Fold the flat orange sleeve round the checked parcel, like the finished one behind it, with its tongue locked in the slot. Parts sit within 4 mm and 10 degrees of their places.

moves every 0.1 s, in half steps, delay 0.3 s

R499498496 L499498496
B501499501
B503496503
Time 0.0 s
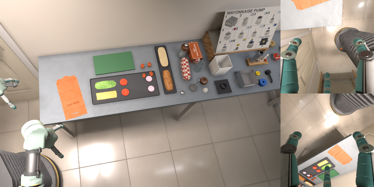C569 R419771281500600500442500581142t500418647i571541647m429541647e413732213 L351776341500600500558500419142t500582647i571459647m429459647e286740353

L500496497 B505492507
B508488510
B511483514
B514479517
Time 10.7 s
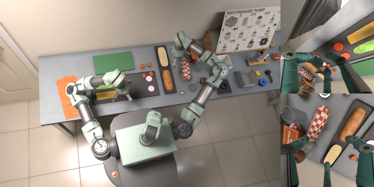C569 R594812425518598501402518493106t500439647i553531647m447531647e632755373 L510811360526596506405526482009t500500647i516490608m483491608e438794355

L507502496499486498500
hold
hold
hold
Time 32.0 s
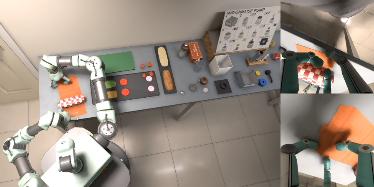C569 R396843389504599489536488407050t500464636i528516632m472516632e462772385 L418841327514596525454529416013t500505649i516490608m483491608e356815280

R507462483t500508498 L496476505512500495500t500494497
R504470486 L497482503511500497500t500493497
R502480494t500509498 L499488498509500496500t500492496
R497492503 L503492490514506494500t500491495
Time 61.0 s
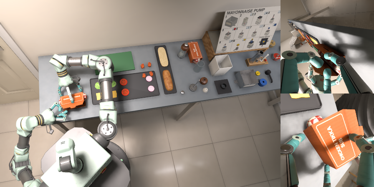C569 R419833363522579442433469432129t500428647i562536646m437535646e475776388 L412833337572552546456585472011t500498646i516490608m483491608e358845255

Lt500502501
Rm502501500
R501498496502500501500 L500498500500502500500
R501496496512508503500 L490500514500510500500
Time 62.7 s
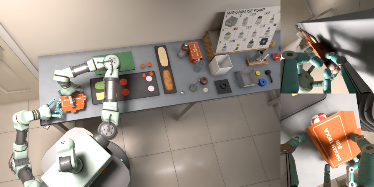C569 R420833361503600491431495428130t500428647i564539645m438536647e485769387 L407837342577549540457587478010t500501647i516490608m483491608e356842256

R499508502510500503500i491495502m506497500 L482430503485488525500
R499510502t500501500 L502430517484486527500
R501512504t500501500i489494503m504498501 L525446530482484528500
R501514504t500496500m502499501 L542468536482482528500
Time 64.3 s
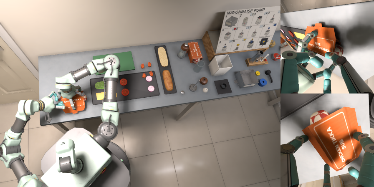C569 R420834361498600501431500427126t500436648i570539643m440533646e485770387 L407824347548579539438562451010t500501647i516490608m483491608e350817273

R501482511475506491500 L463522438517516478500t500499500
R498480514470504490500t500499500i497499502m499501500 L484534446517518476500
R497476520464502488500i497499501 L505540460515516477500
R493472527461500489500t500502500i499499500 L515540475512514480500
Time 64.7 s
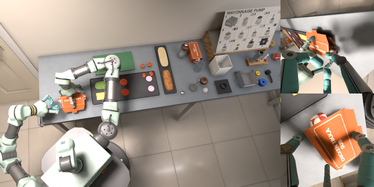C569 R420833362503599490428495431137t500424647i567539646m434538647e486770387 L399824339559571540441571460010t500501647i516490608m483491608e345825260

R491468533461500489500t500506501i495497502m505497502 L514528487508508486500
R488466536461500489500t500506501i494496502m506496502
R487460540463500490500t500506501i493496502m507496502
R486456544467500491500t500502501i497498501m503498501 L501498498500500500500
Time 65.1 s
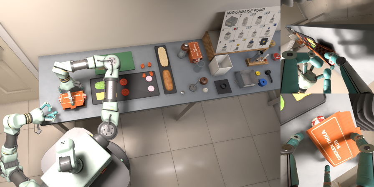C569 R420829366509595469427486433135t500425647i565538647m434538647e484770387 L400831333571559539448581472009t500500647i516490608m483491608e348837252

R485454546473500493500t500502500i497498500m503498500
R485456546481500495500t500502500m503498500
R487462538488500497500t500503500i497498500m503498500
R490472528t500496499i505503498m496503498
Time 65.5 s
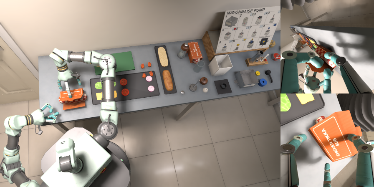C569 R418822373515585449425476438122t500431648i559534649m440535649e476767387 L400832332572557540450582473009t500500647i516490608m483491608e348837251

R496482514i505503498m495503498
hold
Rt500498499
hold
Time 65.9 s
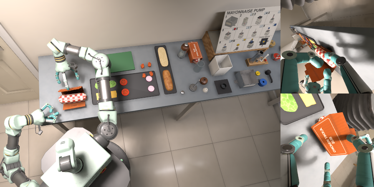C569 R415816380517581443425473440121t500431648i559534648m441534648e471764386 L400832332572557539450582473009t500500647i516490608m483491608e348837251

hold
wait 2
R499498496
R499500496
hold
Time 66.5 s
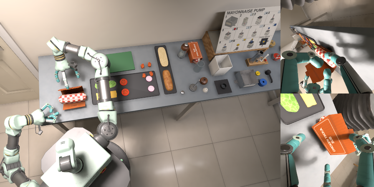C569 R415816380517581443425473440128t500428646i562536647m438536647e470764385 L400832333572557539450582473009t500500647i516490608m483491608e348837252

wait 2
R524496502502500501500t500498500i502501500m498501500 L497498503499500504500
R551494510505502504500 L494498513496500505500
R582492520507504504500 L492498523495500509500
R601494524509504505500t500498500i502501500m498501500 L490498530492500512500
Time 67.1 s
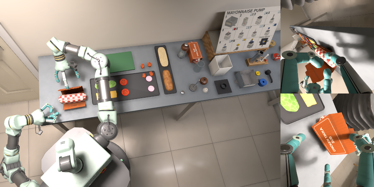C569 R415816380517581443425473440128t500428646i562536647m438536647e471764386 L400832333572557539450582473009t500500647i516490608m483491608e348837252

R611498520511502505500 L487500534492500514500
R613504512511502505500 L485500533492500514500
R613510502513500506500 L485502533492500514500
R612514491514498504500 L485500533494500515500
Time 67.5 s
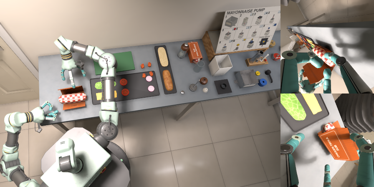C569 R429815384514583447424474440134t500425646i565538647m435538647e488764386 L398833337569563537445578470009t500500647i516490608m483491608e347831257

R606520477515498504500 L488502536494500515500
R594526461515498504500 L490502537494500513500
R573532439515498504500 L492504537492500512500
R553536419516498502500 L496506536492498512500
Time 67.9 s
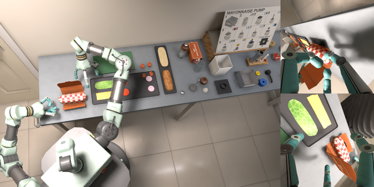C569 R449818386511588453425476438136t500424646i566538647m434538647e510767383 L395833343563570534438572467009t500500647i516490608m483491608e346824263

R537542404516500502500 L499508535494498513500
R525546401516500502500 L501508534494498513500
R512544412512500503500 L502506530494498513500
R503538428510500503500 L504504522495498511500
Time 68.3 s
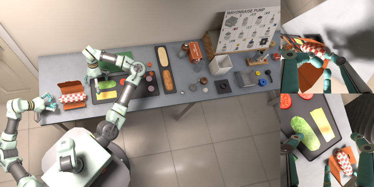C569 R461824375509592462427480435136t500424646i566538647m434538647e525775377 L394835350557576531433565463009t500500647i516490608m483491608e348818270

R498524456 L505502512
R498512477 L503500503
hold
hold
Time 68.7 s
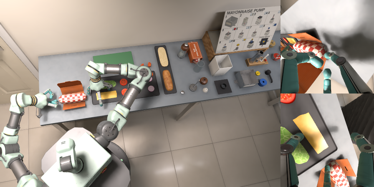C569 R464832362507595470427484434136t500424646i566538647m434538647e529778375 L394836355552581528429559461009t500500647i516490608m483491608e350814275

R501496498
hold
hold
R500496500
hold
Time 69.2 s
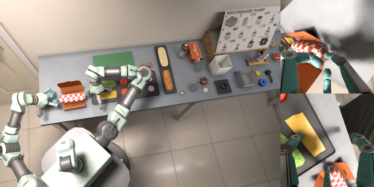C569 R463833360507595470427484434136t500424646i566538647m434538647e529778375 L395837356551581528429558460009t500500647i516490608m483491608e350814275

hold
L501496498
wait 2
R497496497 L505496497
R493496496 L511494499
R488498497 L513496499
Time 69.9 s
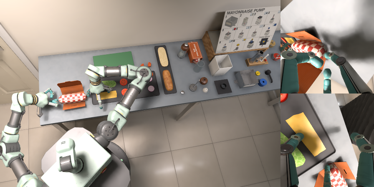C569 R463833360507595470427484434136t500424646i566538647m434538647e529778375 L394837356551581528429558460009t500500647i516490608m483491608e350814275

R489498495 L511496499
R493498496
hold
hold
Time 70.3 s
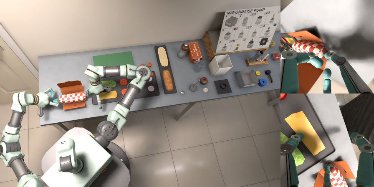C569 R462833360507595470427484434136t500424646i566538647m434538647e528778376 L396836356551581528429558460009t500500647i516490608m483491608e351814275

Rm499502499 Lt500500499
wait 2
Rm498503499
hold
R499498496
hold
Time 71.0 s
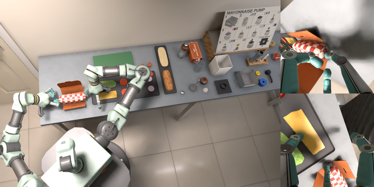C569 R462833360507595470427484434135t500424646i566538647m435537647e528778376 L396836356551581528429558460010t500500647i516490608m483491608e351814275

Rm498503499 Lt500499500
Rm497503499
hold
hold
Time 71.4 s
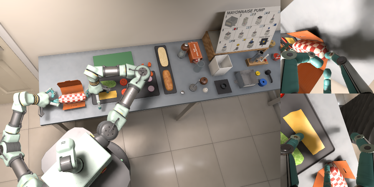C569 R461833360507595470427484434135t500424646i566538647m435537647e528778376 L396836356551581528429558460010t500501647i516490608m483491608e351814275

L502498499t500498499
Rm497503499
Rm497504499
L505496497
R499494498m497504498 L505494497
R499490498 L505490497
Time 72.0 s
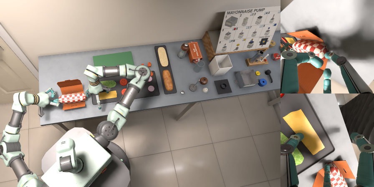C569 R462833360507595470427484434135t500424646i566538647m435537647e528778376 L396836356551581528429558460009t500500647i516490608m483491608e351814276

R499488496e496488501 L504488499
hold
R499492498m496505498
Lt500497498
Lt500496498
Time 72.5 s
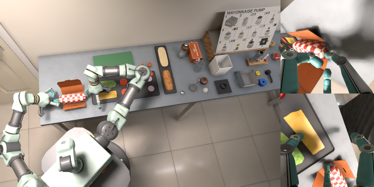C569 R462832360507595470426485434135t500424646i566538647m435537647e528776376 L397835356551581528429558460010t500501647i516490608m483491608e351813276

Rm495505498
R498496499
R498496506 L502496501
R496496514 L501496504
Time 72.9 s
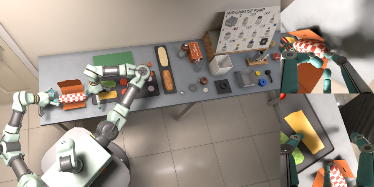C569 R462832360507595470426485434135t500424646i566538647m435537647e527776376 L397835356551581528429558460010t500501647i516490608m483491608e351813276

R495496519m495505498 L500496508t500495498
R494498521 L502496509
R495500517m495506498 L502498507t500495497
R497502512 L503500503
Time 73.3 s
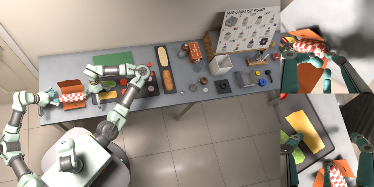C569 R461832362507595470426485434136t500424646i566538647m434537647e527776376 L397835357551581528429558460010t500501647i516490608m483491608e351813277

R497504503 L502504499
R498504501m494505497 L502504499
hold
hold
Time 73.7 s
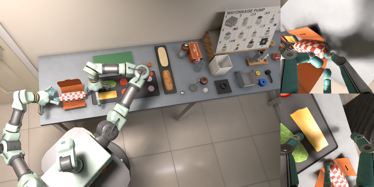C569 R461832365507595470426484434135t500424646i566538647m435538647e527776377 L396836358551581528429558460009t500500647i516490608m483491608e352812277

R499500498
hold
Rm493505497
R499496498 L505496497t500497499
R501494498 L505492497t500498499
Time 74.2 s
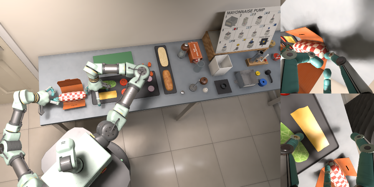C569 R461833365507595470426484434135t500424646i566538647m435538647e527776377 L396836358551581528429558460010t500499646i516490608m483491608e352813277

R501490498 L507488498
R498486499m494506497 L505486497
R497486503 L505486497
R495488509 L502488499
R495494511 L502494501
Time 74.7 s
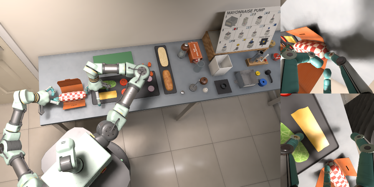C569 R461832365507595470426485434136t500424646i566538647m433538646e527776377 L396835359551581528429558460010t500500647i516490608m483491608e352812277

R495498511 L502498501
R496502507m496506498 L502502499
R497504503 L503504497
R498506499m496505498 L503506497
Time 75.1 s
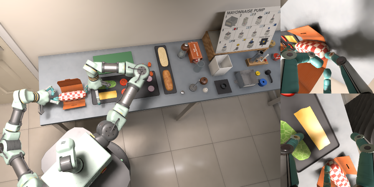C569 R460832367507595470426485434137t500424646i566538647m433538646e526775377 L396835359551581528429558460010t500501647i516490608m483491608e352812278

R499504498 L502506499t500496497
Rm497505498
R499500496 Lt500496498
Rm497504498 L505498497
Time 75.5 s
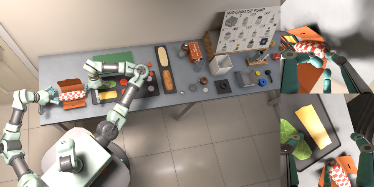C569 R460833368507595470426484434137t500424646i566538647m433539646e526776377 L396836359551581528429558460009t500500647i516490608m483491608e352812278

hold
hold
R509498498m497504499 L497498495
R514494504t500504500i497498500m503500500 L489498493t500498499
R512480518t500505500i496498500m505497500 L488498484501500498500
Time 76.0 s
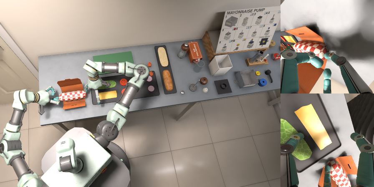C569 R460833368507595470426484434136t500424646i566538647m434538646e526776377 L396836359551581528429558460010t500499646i516490608m483491608e352812278

R505464536i496498500m505495501 L490496475503502497500t500501501
R494448559t500503500i496498500m505496501 L496496462504502493500t500502501
R487442577m503497500 L500496454505504491500t500502501e486534467
R481444592t500502500 L501498451505504491500t500502501
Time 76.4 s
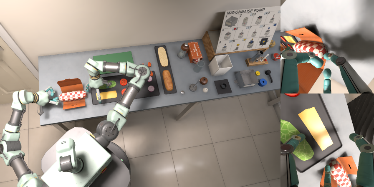C569 R462830371507595470427484434127t500429646i562536647m438537646e527776377 L395836357552581528429559461011t500497645i516490608m483491608e351813276

R475450599t500499500i499499500m502499500 L503500451505504491500
R465460598t500503501i493496501m507496501 L505502452504504493500
R452468593t500500501i499499500m502499500e414454526 L509504451504504493500
R439476587500500500500t500501500i501501500m499501500 L513504452504504493500
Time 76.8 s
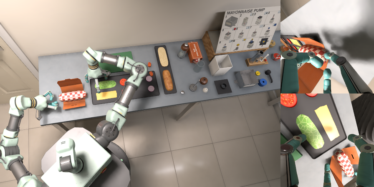C569 R459821386507595469427484434121t500431647i559534647m441534646e520771379 L395836350556577530432564464010t500500647i516490608m483491608e348819269

R426480579500500500500i503502499 L517508453502504492500
R414488564498500499500 L520508458502504492500
R407492545 L524508465502504492500
R398496518 L528506474504504493500
